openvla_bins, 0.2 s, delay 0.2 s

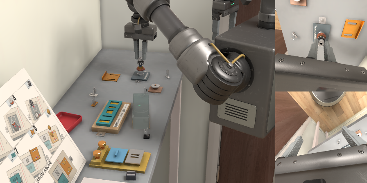R 305 -209 1624, 0 90 43, -61 34 -72, 110. L 11 -133 1712, 1 90 43, -94 -14 30, 17. Base. Camera 1562, -1 -90 -43

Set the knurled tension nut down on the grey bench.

128 128 128 128 128 128 255 128 127 127 127 52 92 0 128 128 128
